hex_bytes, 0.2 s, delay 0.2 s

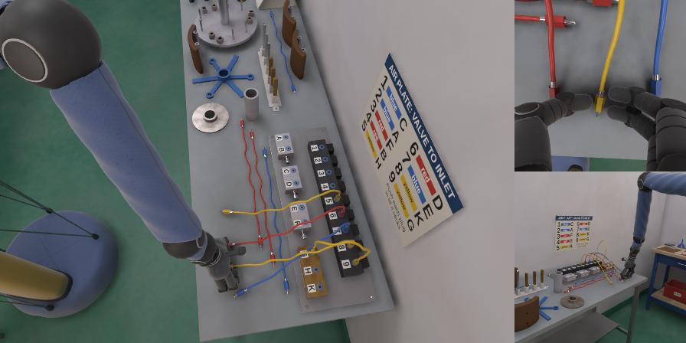R -99 1035 214, 18 98 3, 15 0 -99, 21, tips 0 -23 159, 15 20 160, -15 21 161. Base. Camera 1041, -1 88 47, 100 1 0

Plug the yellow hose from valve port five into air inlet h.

7F17FC7E0800800800DD1800800800800800800800800800800800800
